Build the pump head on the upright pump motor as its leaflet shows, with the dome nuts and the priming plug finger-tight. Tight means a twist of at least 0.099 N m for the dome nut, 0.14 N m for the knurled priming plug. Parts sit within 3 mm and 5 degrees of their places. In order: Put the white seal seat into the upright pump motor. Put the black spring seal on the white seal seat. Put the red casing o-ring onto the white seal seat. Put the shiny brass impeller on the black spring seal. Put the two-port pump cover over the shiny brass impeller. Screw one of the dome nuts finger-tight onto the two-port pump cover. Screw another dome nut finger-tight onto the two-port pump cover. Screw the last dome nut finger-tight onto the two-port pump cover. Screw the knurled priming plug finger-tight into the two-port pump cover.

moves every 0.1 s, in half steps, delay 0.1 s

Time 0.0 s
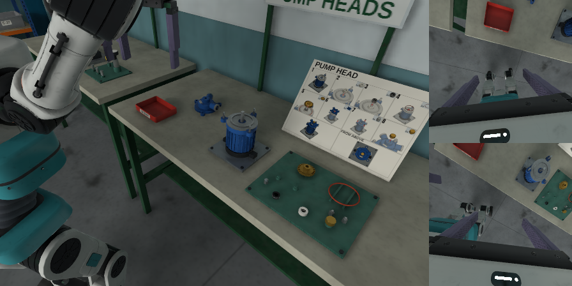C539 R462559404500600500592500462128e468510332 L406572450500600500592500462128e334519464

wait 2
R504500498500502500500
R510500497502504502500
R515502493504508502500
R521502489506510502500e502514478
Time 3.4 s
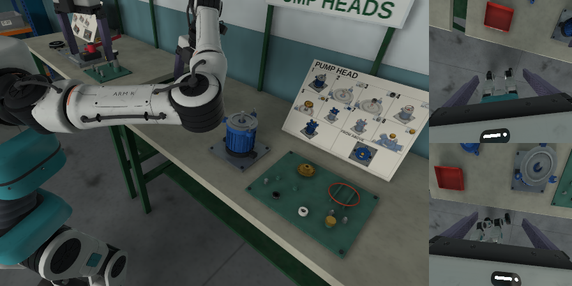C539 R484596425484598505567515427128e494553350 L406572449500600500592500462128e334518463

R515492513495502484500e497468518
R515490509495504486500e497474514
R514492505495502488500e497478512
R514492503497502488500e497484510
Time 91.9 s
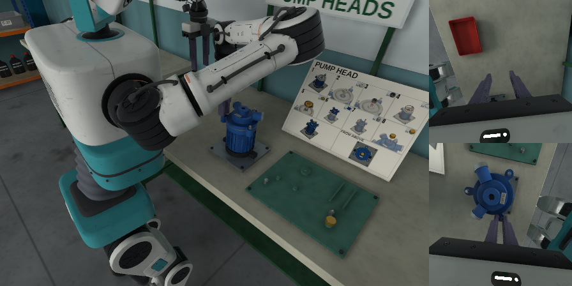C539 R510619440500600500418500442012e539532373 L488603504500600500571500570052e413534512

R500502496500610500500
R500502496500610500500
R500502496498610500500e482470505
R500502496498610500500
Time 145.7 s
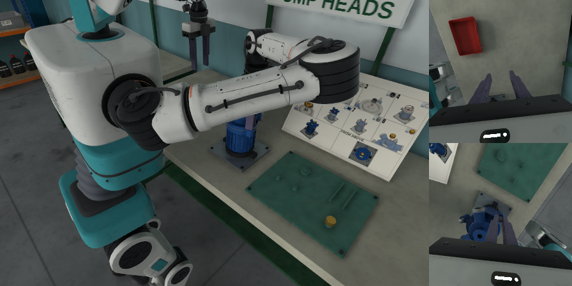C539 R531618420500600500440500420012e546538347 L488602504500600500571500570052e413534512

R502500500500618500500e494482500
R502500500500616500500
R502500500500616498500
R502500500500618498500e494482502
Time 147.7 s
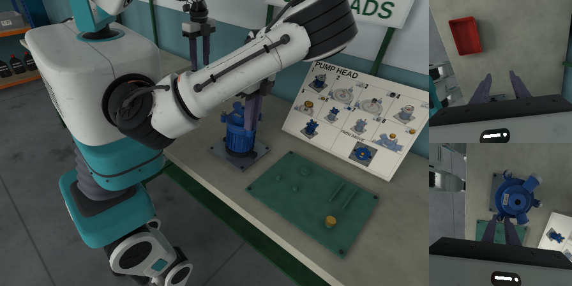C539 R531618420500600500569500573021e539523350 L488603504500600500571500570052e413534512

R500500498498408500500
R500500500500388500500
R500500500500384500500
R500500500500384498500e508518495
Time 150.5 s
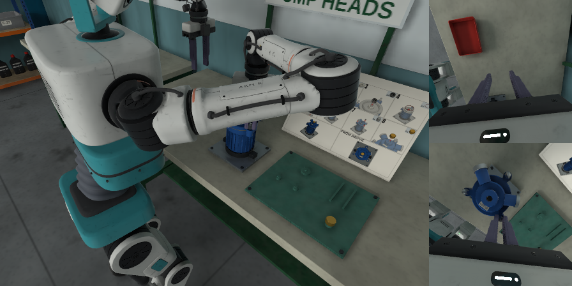C539 R531618420500600500597500477012e548545347 L488603504500600500571500570052e413534512

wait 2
R502500500500548500500
R502500500500596500500e498488500
R502500500500616500500
R502500500500618500500
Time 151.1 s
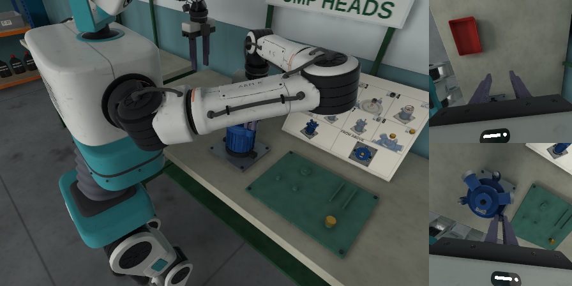C539 R531618420500600500577500436012e548543347 L488602504500600500571500570052e413534512

R502500500500618500500e496486500
R502500500500616500500
R502500500500616500500
R502500500500618500500e496486500
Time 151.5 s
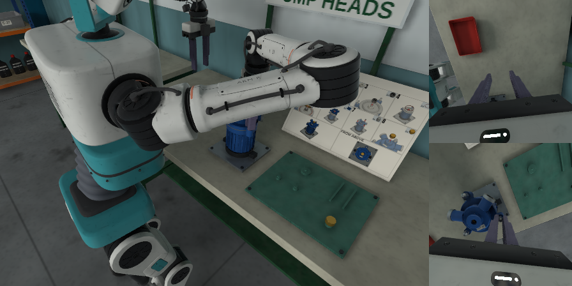C539 R531618420500600500501500400012e547541347 L488603504500600500571500570052e413534512

R502500498500618498500
R502500498500618498500
R502500498500618500500e494482500
R502500498500618500500
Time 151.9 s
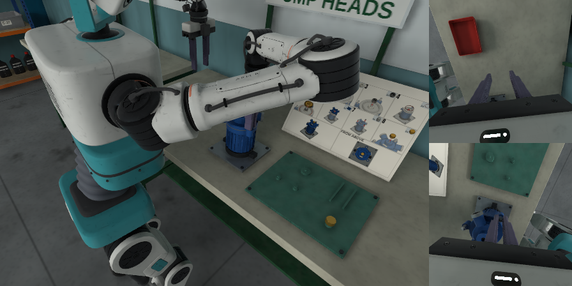C539 R531618420500600500424500435012e546538347 L488603504500600500571500570052e413534512

R502500498500618500500
R502500498500618500500
R502500498500616500500e492478503
R502500498500616500500
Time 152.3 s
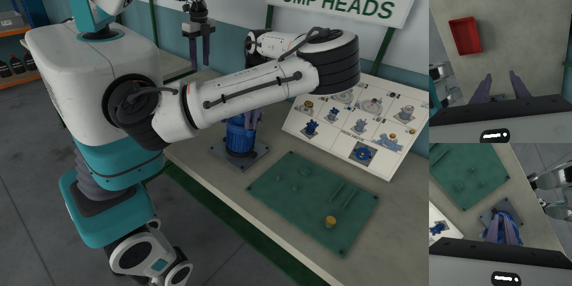C539 R531618420500600500401500517012e545534347 L488603504500600500571500570052e413534512

R500500498500618500500
R500500498500618500500
R500500498500618500500e489476507
R500500498500616500500
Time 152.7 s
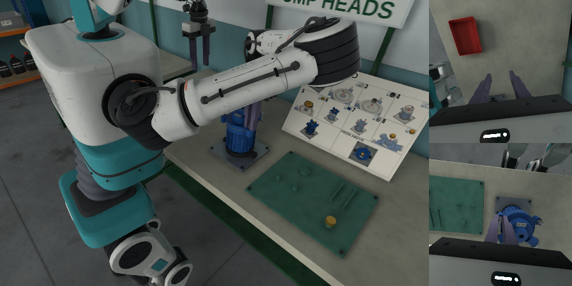C539 R531618420500600500450500587012e543530348 L488603504500600500571500570052e413534512

R500500498500616500500
R500500500500616500500
R500500500500616500500e485474509
R500500500500608500510
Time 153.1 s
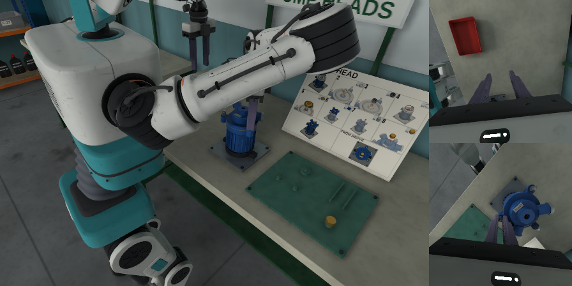C539 R531618420500600500535500594012e541525349 L488603504500600500571500570052e413534512

R500500500500566500509
R500500500500524500500
hold
R500500500500492500500
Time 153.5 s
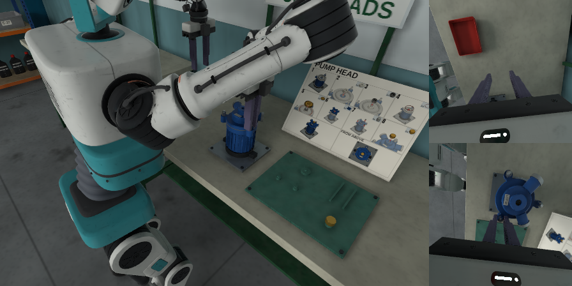C539 R531618419500600500569500572022e539524350 L488603504500600500571500570052e413534512

R500500500500450500500
R500500500500406500500
R500500500500388500500e513522493
R500500500500386500500
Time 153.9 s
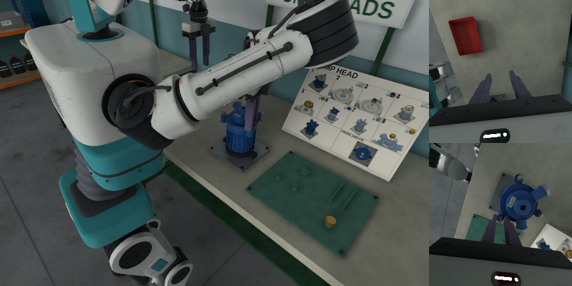C539 R531618420500600500539500592021e541526349 L488603504500600500571500570052e413534512

R500500500498384500500
R500502500500384500500e508518499
R502502500500384500500
R500500500500384500500
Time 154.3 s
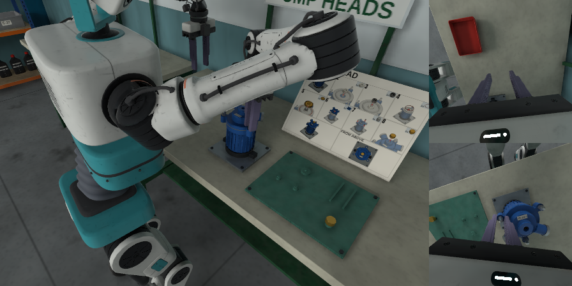C539 R531618420500600500446500584021e544532348 L488603504500600500571500570052e413534512

R500500500500384500500
R500500500500384500500e506516494
R500500500500384500500
R500500500500384500500
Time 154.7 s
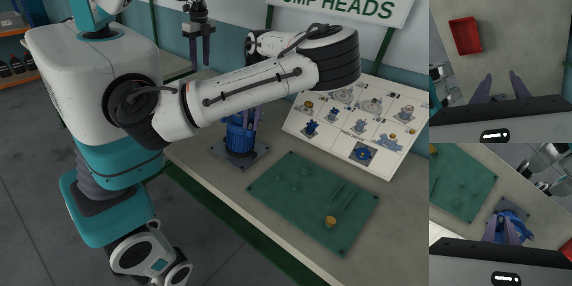C539 R531618420500600500401500512021e545536347 L488603504500600500571500570052e413534512

R500500500500386500500e504512498
R500500500500386500500
R500500500500384500500
R500500500500384500500e504512498
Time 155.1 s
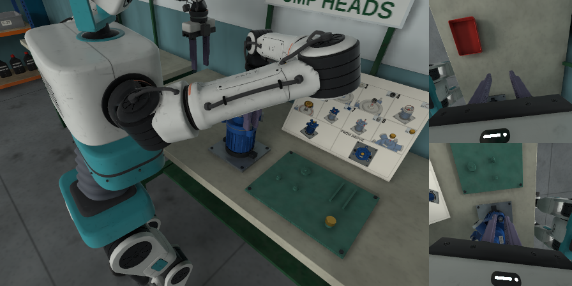C539 R531618420500600500427500432021e546539347 L488603504500600500571500570052e413534512

R500500500500384500500
R500500500500384500500
R500502500500384500500
R500500500500384498500e502510500
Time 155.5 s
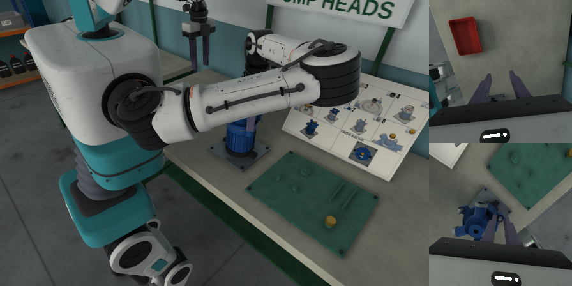C539 R531618420500600500505500400021e547543346 L488603504500600500571500570052e413534512

R500500498498384498500
R500500500498384500500e502506502
R500500502500384500500
R500500500500392500479
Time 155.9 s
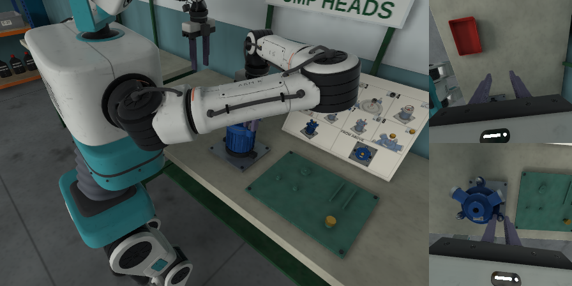C539 R531618420500600500580500440021e548544346 L488602504500600500571500570052e413534512

R500500498500434500500
R500500500500476500500
hold
hold
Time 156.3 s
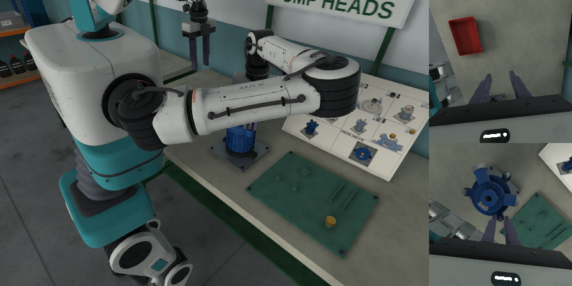C539 R531618419500600500597500477013e548546346 L488603504500600500571500570052e413534512

hold
hold
hold
R502500500500550500500e498492500
R502500500500598500500
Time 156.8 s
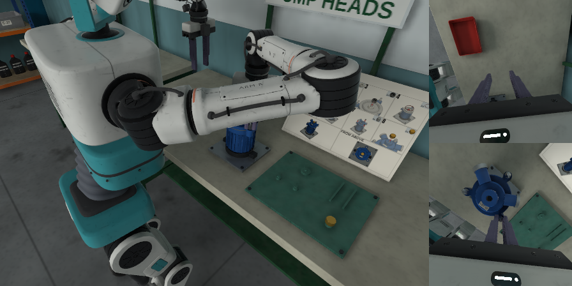C539 R531618419500600500593500463012e548545346 L488603504500600500571500570052e413534512

R502500500500614500500
R502500500500616500500e496484502
R502500500500618500500
R502500500500618500500
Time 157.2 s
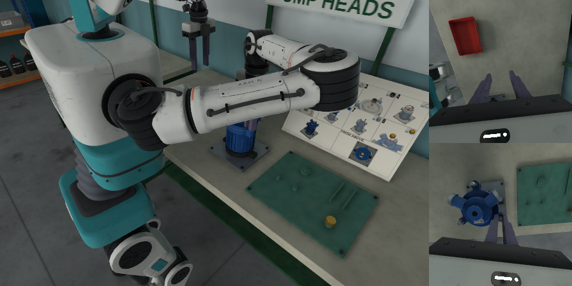C539 R531618420500600500533500405012e547542347 L488603504500600500571500570052e413534512

R502500500500616500500e496486500
R502500500500616500500
R502500498500618500500
R502500498500618500500e496484500
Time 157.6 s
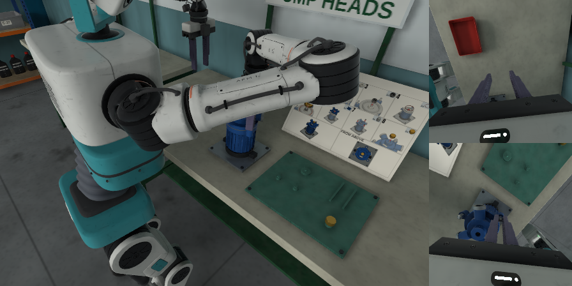C539 R531619420500600500448500414012e547540347 L488603504500600500571500570052e413534512

R502500498500616500500
R502500498500616500500
R502500498500618500500e494482502
R502500498500618500500
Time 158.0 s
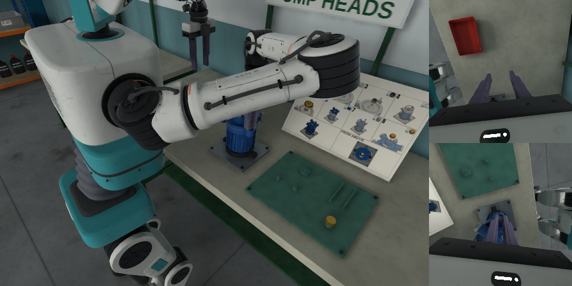C539 R531619420500600500401500484012e546537347 L488603504500600500571500570052e413534512

R502500498500616500500
R502500498500616500500e492482503
R500500498500618500500
R500500498500618500500
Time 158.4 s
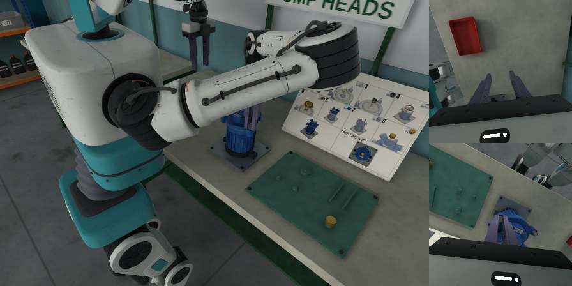C539 R531619420500600500425500566012e544533348 L488603504500600500571500570052e413534512

R500500498500616500500e492478505
R500500498500616500500
R500500498500616500500
R500500500500616500500e487478507
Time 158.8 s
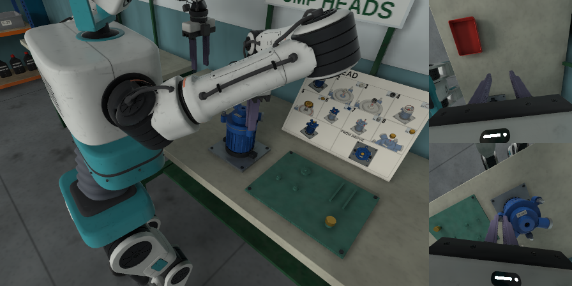C539 R531619420500600500503500600012e542529349 L488603504500600500571500570052e413534512

R500500500500616500500
R500500500500608500510
R500500500500566500509
R500500500500524500500
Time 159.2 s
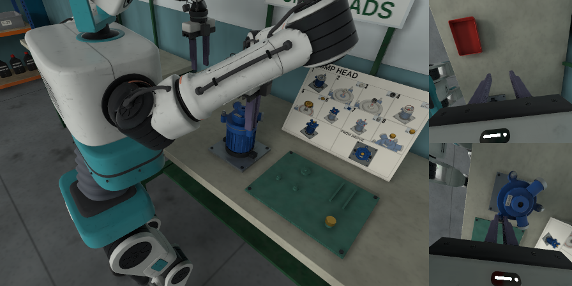C539 R531619419500600500568500574012e540525350 L488603504500600500571500570052e413534512

hold
hold
hold
R500500500500490500500
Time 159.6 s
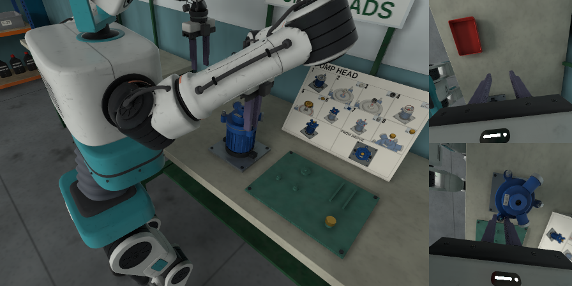C539 R531619420500600500569500572021e540525350 L488603504500600500571500570052e413534512

R500500500500450500500
R500500500500408500500e508514495
R500502500500388500500
R500500500500384500500
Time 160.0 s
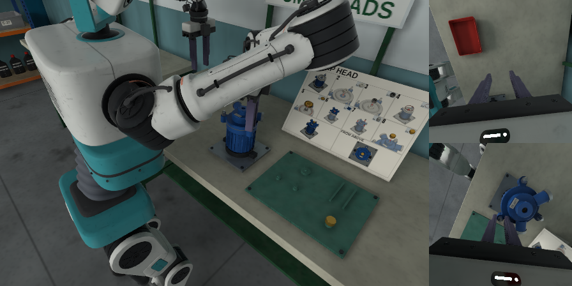C539 R531619420500600500529500596021e541526349 L488602504500600500571500570052e413534512

R500500500500384500500
R500500500500386500500e508518497
R500500500500386500500
R500500500500384500500
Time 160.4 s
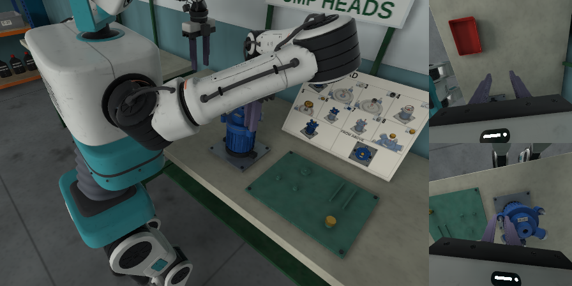C539 R531619419500600500437500578021e544532348 L488603504500600500571500570052e413534512

R502500500500384500500e506516498
R500500500500384500500
R500500500500384500500
R500500500500384500500
